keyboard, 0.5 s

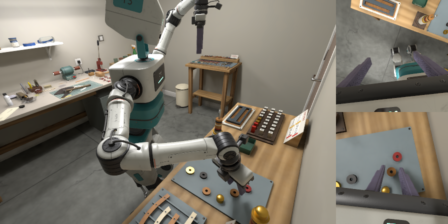R 223 560 415, 32 93 20, 52 0 -86, 42. L 165 164 980, 0 100 0, -22 0 -98, 128. Base. Camera 604, -3 49 87, 100 5 0

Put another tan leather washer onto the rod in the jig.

R> d1 f24
